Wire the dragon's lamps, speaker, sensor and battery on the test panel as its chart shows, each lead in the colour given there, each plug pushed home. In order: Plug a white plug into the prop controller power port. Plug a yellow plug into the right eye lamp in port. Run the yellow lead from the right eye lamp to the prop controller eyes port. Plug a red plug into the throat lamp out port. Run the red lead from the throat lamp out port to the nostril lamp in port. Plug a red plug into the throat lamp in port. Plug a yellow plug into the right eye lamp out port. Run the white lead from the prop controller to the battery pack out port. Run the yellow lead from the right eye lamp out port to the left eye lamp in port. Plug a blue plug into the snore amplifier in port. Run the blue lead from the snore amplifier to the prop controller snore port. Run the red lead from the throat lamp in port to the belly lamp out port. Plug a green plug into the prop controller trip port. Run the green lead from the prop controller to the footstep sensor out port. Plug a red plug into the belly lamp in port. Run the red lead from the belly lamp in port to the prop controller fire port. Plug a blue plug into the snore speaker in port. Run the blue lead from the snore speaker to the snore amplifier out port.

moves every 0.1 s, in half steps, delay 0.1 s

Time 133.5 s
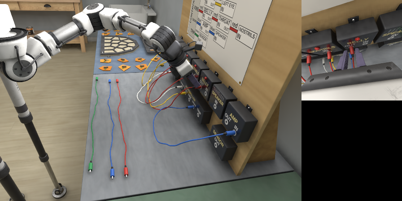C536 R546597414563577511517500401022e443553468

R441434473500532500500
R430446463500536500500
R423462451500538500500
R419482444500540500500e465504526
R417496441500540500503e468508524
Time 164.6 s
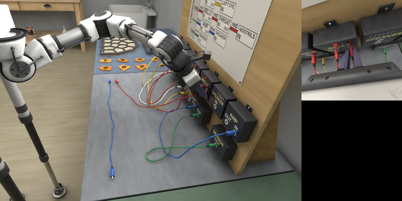C536 R551602403562578513519501402012e452558460

hold
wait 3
R508500502
R503502501500500496510e494496506
Re495492503
hold
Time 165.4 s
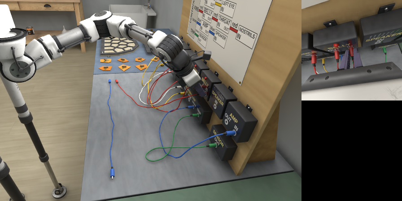C536 R551602403562578512519500402012e452557460

R503500501501500497500
hold
hold
hold
R494492499
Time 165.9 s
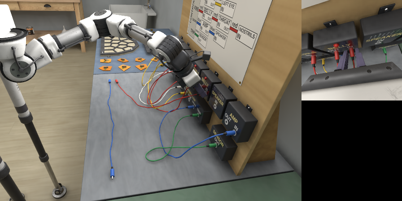C536 R552602403563577513519500402022e451557460

R487484498
R472470501500494500500
R458460507500488500500
R439464523500478500500
R425474539500470500500e471494529
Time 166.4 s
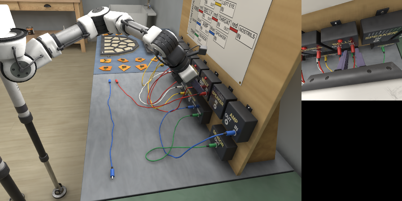C536 R546596403563577515523500403022e449553462

R419488555500464500500e468504536
R417500563498460501500e464500536
R418510569498460501500e460490531
R419516571501460502500e457490533
R422520571501460502500e459496532
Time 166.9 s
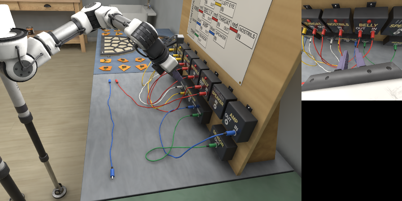C536 R528593415557576531548499412022e440551470

R422522571501460502500e458496531
R423524573500460500500e456500532
R424526575500460500500e453500531
R424530575498460501500e453506531
R426530574499460503500e454506528
